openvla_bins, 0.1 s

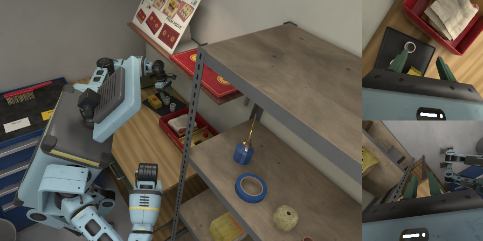R -141 346 1125, -8 73 68, -98 5 -18, 26. L -85 -148 1682, 25 82 51, -51 56 -66, 70. Base. Camera 1182, 9 -73 -68

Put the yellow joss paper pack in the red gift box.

128 128 128 128 128 128 60 113 118 137 126 140 139 163 128 128 128
